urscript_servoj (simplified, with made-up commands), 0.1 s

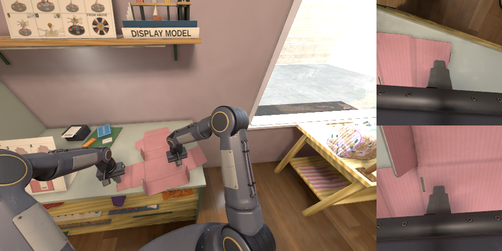R joints -11 47 5 95 -32 47 36, 487 -96 31, 0 0 -100, -3 100 0, 0. L joints -1 37 -5 100 -25 45 16, 479 233 45, 0 0 -100, -2 100 0, 0. Torso joints 544. Base. Head -18 40. Camera 54 -25 707, 73 -23 -64, -30 -95 0
right: servoj([-0.1841, 0.8228, 0.0818, 1.6634, -0.5539, 0.8263, 0.6302])
right: rq_move(255)
left: servoj([-0.0159, 0.6438, -0.0799, 1.7455, -0.4336, 0.7804, 0.2871])
left: rq_move(255)
set_torso([0.544])
set_base([0.000, 0.000, 0.0000])
set_head([-0.3084, 0.6986])

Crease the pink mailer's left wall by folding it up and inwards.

right: servoj([-0.1697, 0.8798, 0.0847, 1.5615, -0.5460, 0.8602, 0.5920])
left: servoj([0.0679, 0.7107, -0.0764, 1.6304, -0.4231, 0.7955, 0.1930])
